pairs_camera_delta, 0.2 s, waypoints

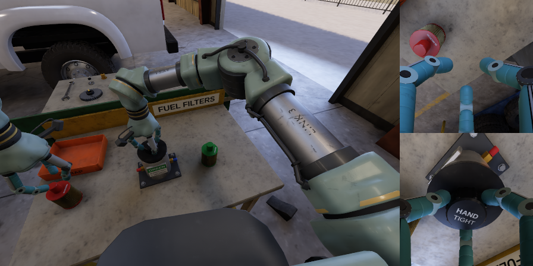R -178 48 570, 0 69 72, -57 -59 57, 46, tips 0 -30 145, 26 14 146, -29 16 146. L -389 119 419, 0 70 72, 99 -11 11, 38, tips 0 27 147, 24 -14 146, -24 -14 146. Base. Camera 609, 0 -69 -72

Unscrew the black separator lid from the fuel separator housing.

R: position x=+1 y=-1 z=+1 rotation rx=+0.0 ry=+0.6 rz=+0.5 grip=+15 thumb thumb_x=+0 thumb_y=-9 thumb_z=+1 index index_x=+8 index_y=+6 index_z=+1 middle middle_x=-4 middle_y=+3 middle_z=+0 | L: position x=+0 y=+0 z=+0 rotation rx=+0.0 ry=+0.0 rz=+0.0 thumb thumb_x=+0 thumb_y=+0 thumb_z=+0 index index_x=+0 index_y=+0 index_z=+0 middle middle_x=+0 middle_y=+0 middle_z=+0 | base forward=+0 left=+0 turn_left=+0.0
